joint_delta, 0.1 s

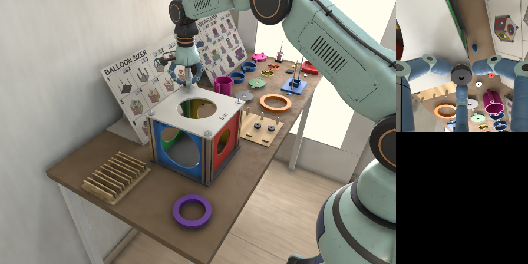R joints 19 48 57 2 67 32, 606 -210 199, 0 -1 -100, 62 -79 1, 32, tips 0 -24 133, 20 12 132, -21 12 132. Torso joints 280. Base. Camera 101 562 690, 41 -68 -60, -86 -51 0

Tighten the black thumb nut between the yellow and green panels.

R500500501502499214499t500500500i500500500m500500500 B500500500
